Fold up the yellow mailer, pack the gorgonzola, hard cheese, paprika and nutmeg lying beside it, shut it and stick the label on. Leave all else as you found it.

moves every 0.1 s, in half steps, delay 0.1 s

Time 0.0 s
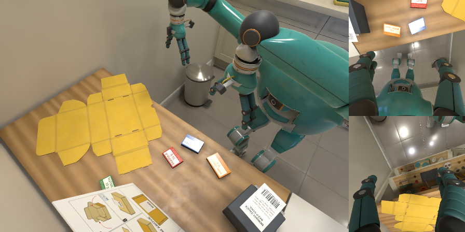C553 R501632438499600499556500417126t500425646i512574647m488574647e540600496 L540610338500600501444500583126t500575645i512426647m488426647e599573299

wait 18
R500498500t500501500i500499500m500499500 L500498500t500499500i500501500m500501500
R500490500t500509500i500491500m500491500 L500490500t500491500i500509500m500509500
R500484500t500512500i500488500m500488500 L500484500t500488500i500512500m500512500
R500488500t500511500i500489500m500489500 L500488500t500489500i500511500m500511500
Rt500508499i500490499m500490499 Lt500492500i500511500m500511500
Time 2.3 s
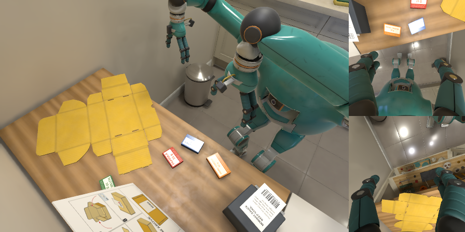C553 R501630438499600499556500417115t500433646i512565647m488565647e540600496 L540608338500600501444500583116t500567646i512434647m488434647e600572300

Rt500506500i500489500m500489500 Lt500493500i500511500m500511500
Rt500506500i500489500m500489500 L500500500t500494500i500511500m500511500
Rt500506500i500495500m500495500 Lt500494500i500511500m500511500
Rt500507500i500496500m500496500 Lt500494499i500511496m500511496
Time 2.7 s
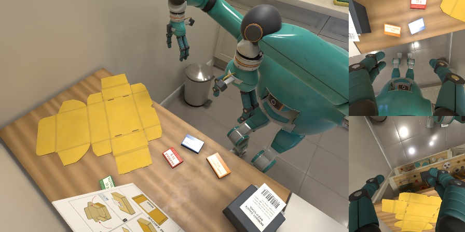C553 R501630438499600499556500417091t500443646i512551647m488551647e540600495 L540607338500600501444500583091t500557646i512449647m488449647e600572300

Rt500502500i500499500m500499500 Lt500493499i500511492m500511492
R500494500t500506501i500491500m500491500 L500494500t500492500i500513486m500513486
R500484500t500502500i500498500m500498500e495496499 L501484502t500491497i500512487m500512487e495498499
R501472502t500503500i500498500m500498500e495486499 L501470502t500491494i500511492m500511492e492490498
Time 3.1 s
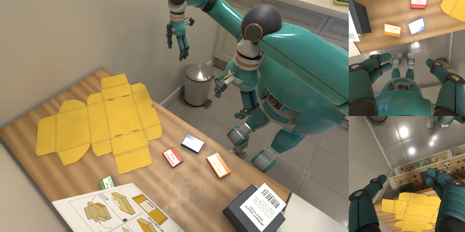C553 R501629438500600499556500417084t500447646i512548647m488548647e539600495 L540607338500600501444500583070t500549645i512463639m488463639e600572300

R500460500t500501499i500503500m500503500e497470499 L502460499t500491490i500510496m500510496e493480500
R500452500e498462497 L502452499498500501500t500487487i500510499m500510499e496472505
R500444500498500501500e498460497 L501446502t500489490i500505500m500505500e496468509
R501448502e501458497 L501448502t500492494i500505500m500505500e499466510
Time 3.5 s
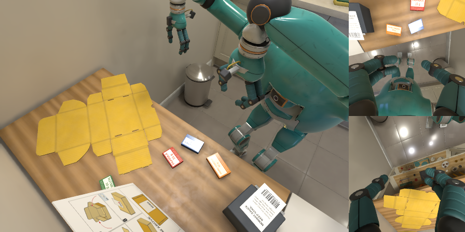C553 R501621438499600499556499417080t500451646i512547647m488547647e538595495 L540598338500600500444500583043t500536636i512476631m488476631e598568301

R500458500e502460499 L500458500t500495498i500504500m500504500e501466506
R500462500e502460499 L500460500t500495500e500466504
R500454500501500502500e504454500 L500456500t500494500e501462506
R502456499e504450500 L501454502e504460507
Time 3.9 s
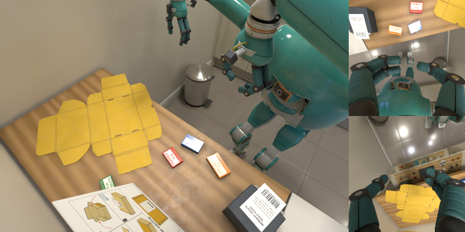C553 R501610438499600498556499417080t500451645i512548647m488548647e539586494 L540588338499600500444500583029t500527630i512481631m488481631e598560303

R502458499e507450500 L501458502t500494497i500503498m500503498e503462505
R500456500e508448502 L500458500t500491496i500507497m500507497e504462507
R500458500e510446501 L499458498t500501500i500501500m500501500e504460507
R500460500e511444503 L500458500t500498500i500501500m500501500e505460509
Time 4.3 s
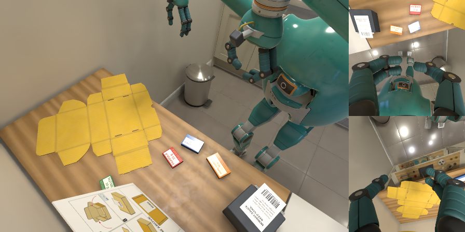C553 R501600438498600499556500417080t500451645i512548647m488548647e540574494 L540578338499600500444500583018t500519627i512484629m488484629e598551304

R500458500e513440502 L500460500t500501503i500496502m500496502e505460509
R498464501e515438503 L497468499e507464508
R498480501e516440504 L497480499t500500501e505472504
R497496499501500497500e509462499 L496496498502500499500
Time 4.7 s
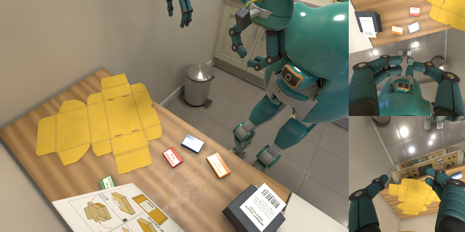C553 R501591438498600499556500417080t500451645i512548647m488548647e543561495 L540569338499600500444500583018t500519629i512483630m488483630e600542307

Re502488496 L496506498
hold
hold
R503496501
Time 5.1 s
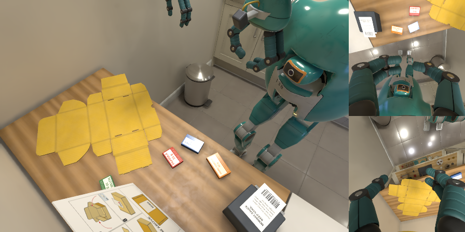C553 R501591438500600499556500417080t500451645i512548647m488548647e544556495 L539570338500600501444500583019t500519629i512482631m488482631e599542306

hold
hold
R498500501
R498502504
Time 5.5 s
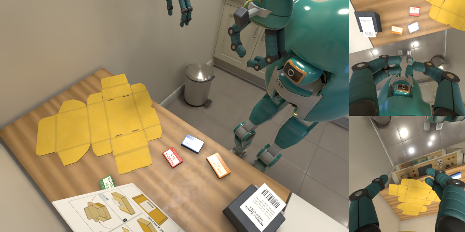C553 R501591438500600499556500417080t500451645i512548647m488548647e544556495 L540569338500600500444500583019t500519629i512482631m488482631e600541307

R496504505497500499500
R494504506495500499500
R493506508495500499500
R492510509495498499500
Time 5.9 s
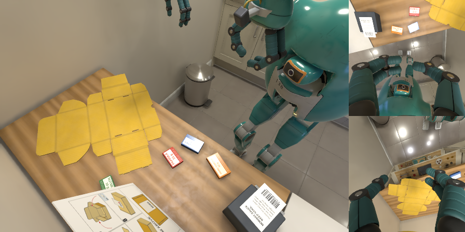C553 R500592439500600497556497417080t500451645i512548647m488548647e544557496 L540569338500600500444500583019t500519629i512482631m488482631e600541307

R489512509494498497500
R489514509492498498500
R487516510492498498500e498520513
R487520510491496496500e496524509
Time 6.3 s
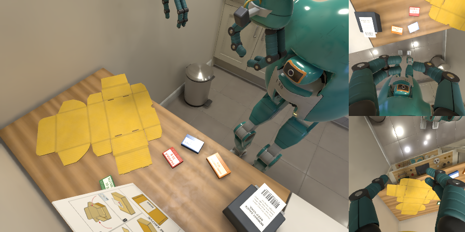C553 R498595441502600492557492418080t500451645i512548647m488548647e545560497 L540569338500600500444500583019t500519629i512482631m488482631e600541307

R485524506488494495500e496526509
R484528504488494495500e496530509
R482530501486494496500e494528506
R482534497485494495500e493530504
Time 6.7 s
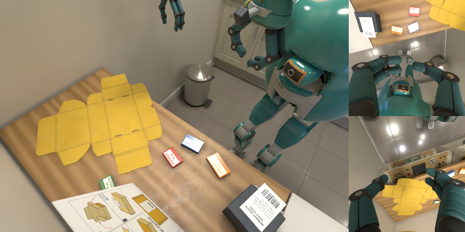C553 R494601442506598483560483422080t500451645i512548647m488548647e544565499 L540569338500600500444500583019t500519629i512482631m488482631e600541307

R483536491485492495500e489534502 L500498500
R485538486485490495500e487534498
R485540478484488496500e482536492
R484544472484486496500e481542490
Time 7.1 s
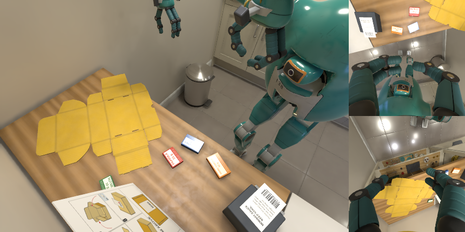C553 R491609439512595473564472428080t500451645i512548647m488548647e542572499 L540569338500600500444500583019t500519629i512482631m488482631e600541307

R485544465485484497500e478536485
R487544457486482496500e476530482
R488544451486480496500e473530474 Le497506499
R490542443486480499500e470526469
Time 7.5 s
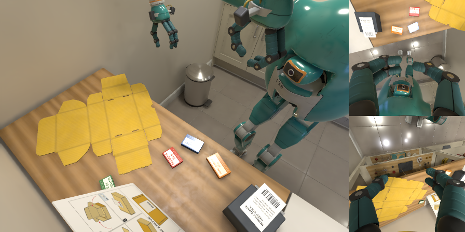C553 R488619431519591464571462441080t500451645i512548647m488548647e537580496 L540569338500600500444500583019t500519629i512482631m488482631e600541307

R492538438487480501500e471520466
R494538434488476500500e471518461
R497536430491476501500e467516454
R499528427492476502500e471508454
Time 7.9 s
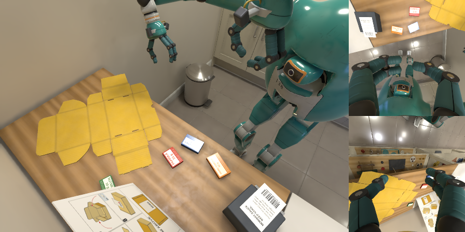C553 R486627417526588460580457459080t500451645i512548647m488548647e530585488 L540569338500600500444500583019t500519629i512482631m488482631e599542307

R502524427493474504500e472500451
R505522428494472506500e473494449
R503520429496472509500e474492446
R502512432497474511500e476484447
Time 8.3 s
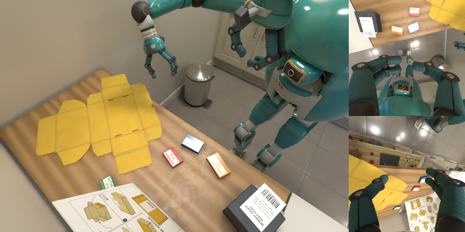C553 R487633400532587462588458478080t500451645i512548647m488548647e523586476 L540569338500600500444500583019t500519629i512482631m488482631e599542307

R504508435499474510500e481480446
R503504441500474512500e484476447
R500500444501476513500e484472447
R499500450503478514500e487468450
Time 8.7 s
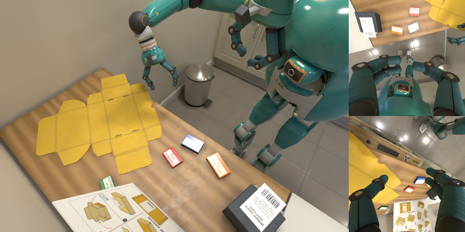C553 R487634387531589468594466497080t500451645i512548647m488548647e518582464 L540568338500600500444500583019t500519629i512482631m488482631e600541307

R497494455504478516500e491466452
R493488460503478517500e495462455
R493490467504480516500e498460457
R490486474504482516500e500458461
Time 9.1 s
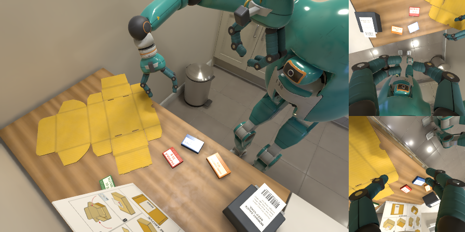C553 R486633377525594476597477512080t500451645i512548647m488548647e515575453 L540569338500600500444500583019t500519629i512482631m488482631e599542307

R489482476505484518500e502464467
R488484479504486516500e503466468
R487482485506486515500e506464471
R486478487506488515500e507468475
